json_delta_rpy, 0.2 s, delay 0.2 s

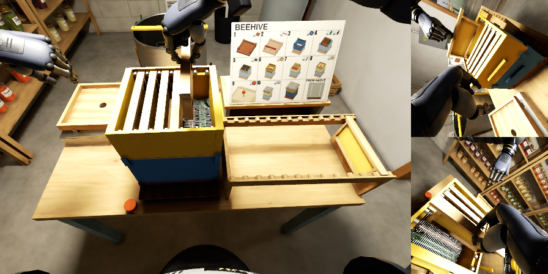R 534 30 449, 17 0 -98, -2 100 0, 7, tips 15 31 124, 15 63 125, 6 45 64, -10 42 56, -22 42 51. L 528 336 401, 43 0 -90, -2 100 0, 22, tips 15 -21 124, 15 -73 126, 6 -44 74, -10 -40 66, -22 -39 59. Base. Camera 123 -2 703, 59 -2 -81, -3 -100 0

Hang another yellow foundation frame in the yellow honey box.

{"right": {"position": {"x": 0.0, "y": 0.3, "z": -35.9}, "rotation": {"roll": 0.3, "pitch": 0.0, "yaw": 0.0}, "grip": 0.00}}
